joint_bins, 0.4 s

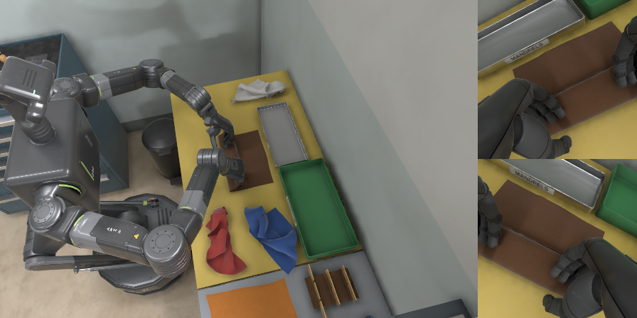R joints 104 34 -105 99 -101 59 -103, 516 -65 44, -30 26 -92, 95 0 -31, 26, tips 15 26 124, 21 67 125, 4 67 125, -12 69 122, -28 70 109. L joints 74 30 -65 99 60 -85 68, 515 56 45, -29 -25 -92, -95 0 30, 26, tips 15 -26 124, 21 -67 125, 4 -68 126, -13 -68 122, -28 -69 110. Torso joints 213. Base. Camera 488 -621 1037, 7 51 -86, 97 -23 -6

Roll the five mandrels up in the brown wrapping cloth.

127 127 129 123 130 128 124 73 128 128 128 128 128 128 128 128 128 128 128 128 128 128 128 129 126 128 123 128 129 125 75 128 128 128 128 128 128 128 128 128 128 128 128 128 128 128 128 128 128 128
